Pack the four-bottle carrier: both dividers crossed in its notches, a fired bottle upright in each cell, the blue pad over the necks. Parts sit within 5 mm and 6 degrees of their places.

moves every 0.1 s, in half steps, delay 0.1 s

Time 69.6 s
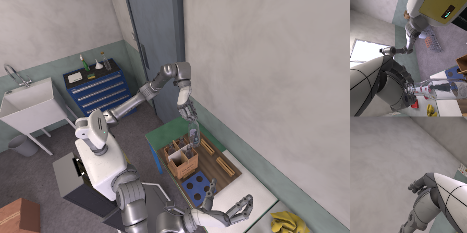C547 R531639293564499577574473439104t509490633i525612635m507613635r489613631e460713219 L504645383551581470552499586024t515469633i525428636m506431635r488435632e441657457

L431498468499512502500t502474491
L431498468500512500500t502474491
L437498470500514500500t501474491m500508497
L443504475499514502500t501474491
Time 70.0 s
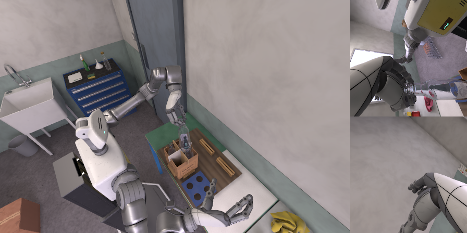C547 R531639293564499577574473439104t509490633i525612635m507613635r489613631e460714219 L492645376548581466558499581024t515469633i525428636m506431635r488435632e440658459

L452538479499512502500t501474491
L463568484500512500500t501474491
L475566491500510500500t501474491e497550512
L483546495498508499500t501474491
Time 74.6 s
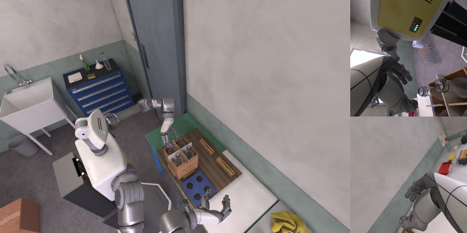C547 R528682301544538581584513448042t514521634i525580636m506580635r489580631e447714216 L477697385543582462554510583048t513481634i525417636m506417635r488419632e420702476

R494582515494494534500t501506500i500494500m500495500r500495500 L467482599490472513500
R496582514494494534500t501504500i500496500m500496500r500496500 L467482599490470513500
R496582514492494534500t501504500 L467482601489470515500
R494578513493494532500t500505499i500496499m500497500 L467482599489472515500
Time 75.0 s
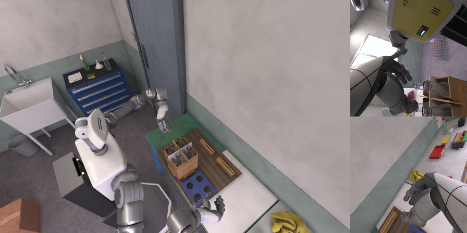C547 R527702304529550581581532451024t515530634i525570636m506570635r489571631e447712215 L470693407544583465533521592049t513482634i525417636m506416635r488416632e401703487

R495576511493494532500t500501500i500499500m500499500e519476495 L468482602490472513500e411488529
R496574509492494534500t500501500 L468482602490472513500e413484525
R497574507492494534500m500501500 L467482601489470515500
R497574507494494533500i500501500 L467484599489470515500
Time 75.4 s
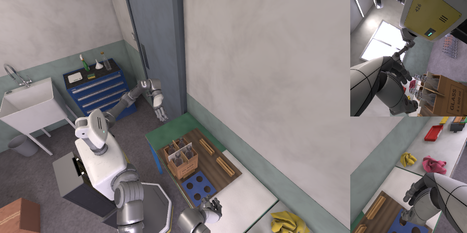C547 R525720307511560579573549453019t516532634i525568636m506568635r489569631e451708214 L464689429543584467511532594049t513482634i525417636m506416635r488416632e381701493

R497576507494494533500 L467482599490472513500
R497576507493492532500 L467482599490472513500
R497576507493492532500 L467482599492472514500
R496576509493494532500 L470482594492474514500e446470505
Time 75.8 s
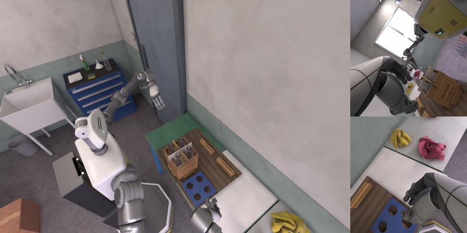C547 R524738309492563577561564454020t516533634i525569636m506569635r489569631e458706216 L457685451541586469486539591049t513482634i525417636m506416635r488416632e364698496

R499576508493494532500 L475486576493478512500
R499576508494494533500 L482490556494484508500
R499574508494494533500 L490494528498492504500
R498572505493494530500
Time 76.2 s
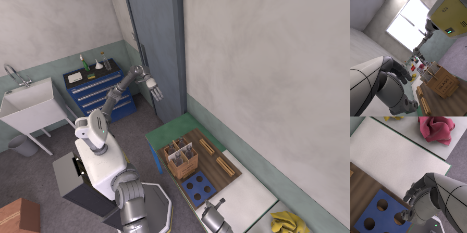C547 R523755311472562573546576454020t516533634i525569636m506569635r489569631e468707220 L451682468539587470468543585049t513482634i525417636m506416635r488416632e355694496

R498562505493496525500 L498500499
R498548505496496520500 L498500499500500500500
R497526503498498510500
hold
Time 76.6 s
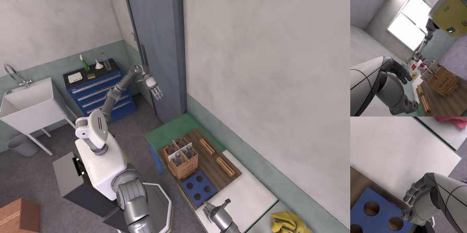C547 R523770312456557569531582452020t516533634i525569636m506569635r489569631e477712226 L451682470538588471467543584049t513482634i525417636m506416635r488416632e354693496

hold
hold
hold
hold
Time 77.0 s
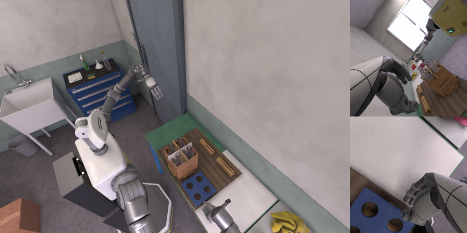C547 R522770312456557569531582452020t516533634i525569636m506569635r489569631e477712226 L451682470539587471467543584049t513482634i525417636m506416635r488416632e354693496

L499500497
R499496497
hold
hold
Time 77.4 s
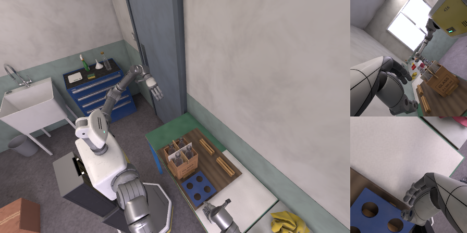C547 R522770312456557569531582452020t516533634i525569636m506569635r489569631e477711226 L451682469538587471467543584049t513482634i525417636m506416635r488416632e354693496

hold
R491508511
R481516522
R479514528
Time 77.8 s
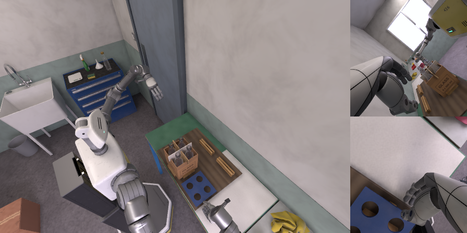C547 R521772314456557569531582452020t516533634i525569636m506569635r489569631e478713226 L451682469538587471467543584049t513482634i525417636m506416635r488416632e354693496

R481506529
R483502523
R486500516t500502500i500498500m500498500r500498500
Rt501505500i500494500m500495500r500495500
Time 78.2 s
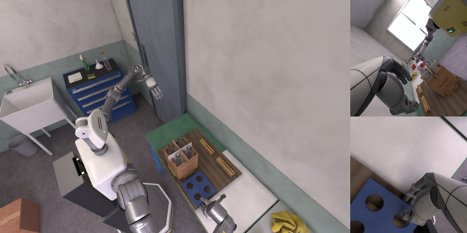C547 R518773319456557569531582452019t516533634i525569636m506568635r489569631e479715228 L451682469538587471467543584049t513482634i525417636m506416635r488416632e354693496

R497498501500500500500r500495500
Rt501504500i500494500m500495500r500495500
Rt501504500i500494500m500495500r500495500
Rt501504500i500494500m500495500r500495500
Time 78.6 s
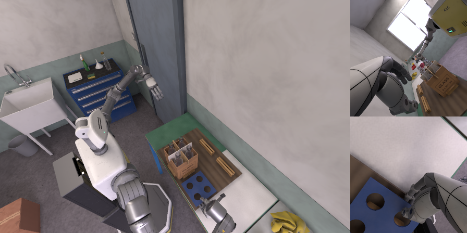C547 R518773319456558569531582451007t517539634i525562636m506562635r489563632e479715228 L451682469538587471467543584049t513482634i525417636m506416635r488416632e354693496

R498498499t500502500i500493499m500495500r500497500
Rt500499500i500495499m500494500r500500499
Rt501510497i499493498m500498499r500498499
Rt502520493i498490496m500498498r500497499
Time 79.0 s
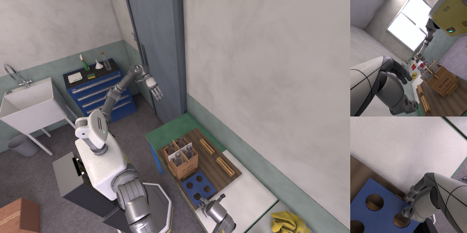C547 R517773319456557569531582451003t516538635i525558636m507558636r489561631e479715228 L451682469538587471467543584049t513482634i525417636m506416635r488416632e354693496

Rt503528489i497487494m500496496r500497499
R500498500502500501500t503526489r500496499
R500492500511500505500t503525490i497486494m499493497r500496498
R499486497522500510500t502524490
R502482496530500511500t502523491r500496498e470534500
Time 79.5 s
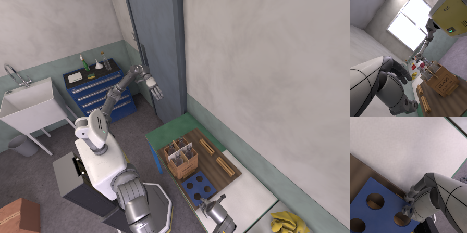C547 R517772320455554571529584455001t517541634i525558636m507558635r489560631e478716228 L451682469539587471467543584049t513482634i525417636m506416635r488416632e354693496

R500482496534498513500t502524490m500494497e468540503
R499482497534498513500t502524490r500499500e471540507
R499482497533500514500t502520492i498489496m500496498
R498480499529500513500t501518494i498491497m500497499
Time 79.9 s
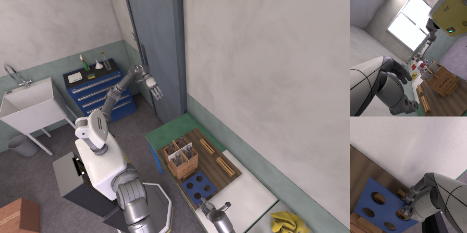C547 R518768319450531581521595476000t517542634i525556635m506557634r489558630e471723228 L451682469539587471467543584049t513482634i525417636m506416635r488416632e354693496

R498472499523498508500t501517494i498492497
R498450499t501517494m500497499
R498428499504500502500t501517493
R497408501t501517493
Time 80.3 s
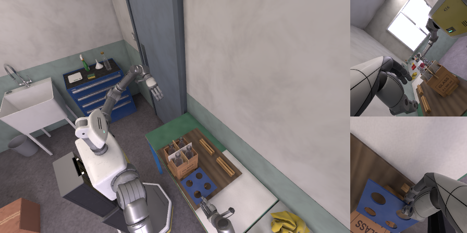C547 R518760319448514584514599492000t517541634i524557636m507557635r489558631e468726228 L452682469538587471467543584049t513482634i525417636m506416635r488416632e354693496

R497396501t501519493i498490496m500496498
R497390501t501521491i498489495r500499500
R497390503t502524490i498487494m499495497
R491392511t501524490i498488495r500498499
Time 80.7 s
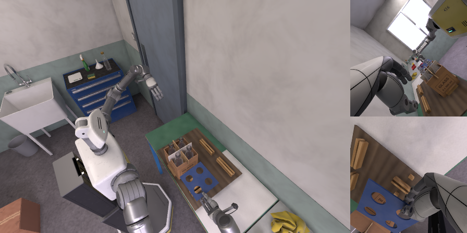C547 R518738320449514585514599492000t517542634i524557635m507557635r489558631e472717225 L451682469538587471467543584049t513482634i525417636m506416635r488416632e354693496

R484396521t501523490
R473404541t501523490
R464418558t501523490r500499500
R457438573t501523491
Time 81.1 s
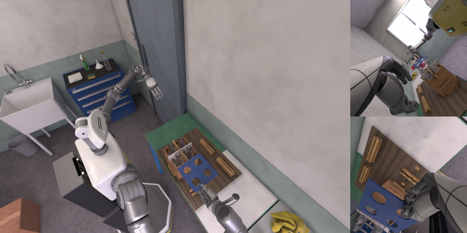C547 R515716325448514585514599492000t517542634i525557635m506557634r489558630e478707224 L451682469538587471467543584049t513482634i525417636m506416635r488416632e354693496

R450460583502498501500t501523491
R445478590t501523491r500498499
R445490591t501523490m500495498
R445496590t501523490
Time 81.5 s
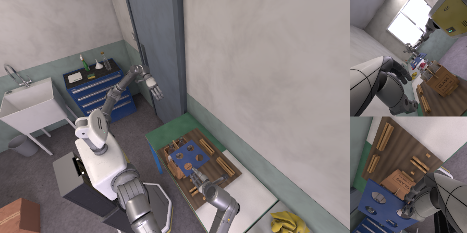C547 R504707343448514584514599493000t517542634i525557636m506557634r489558631e488701229 L451682469538588471467543584049t513482634i525417636m506416635r488416632e354693496

R447498586t501523490r500499500
R456500570t501523490e555472544
R469500552500500500500t500523490e544480539
R482500525t500523490r500498499e524492524
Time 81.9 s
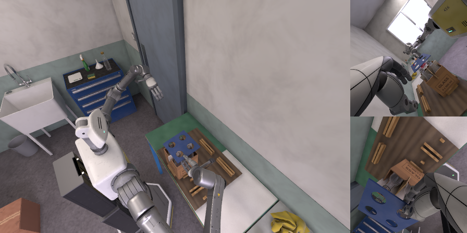C547 R493706362447514584514599493000t517542634i525557636m506557635r489558631e503694240 L451682469538588471467543584049t513482634i525417636m506416635r488416632e354693496

Rt500523490
Rt500519492i498489495m500496498
Rt499516494i498491497m500497499r500499500
R498502499t499516494
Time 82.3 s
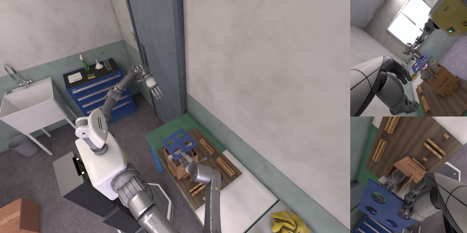C547 R491706364447513584514599493000t517542634i525556635m506557635r489558631e504693241 L451682469539587471467543584049t513482634i525417636m506416635r488416632e354693496

R498516499499504506500t499516494i498492497
R496530498500506511500t499516494
R495538496501504507500t499516494
R497538497501502503500t499516494r500498499
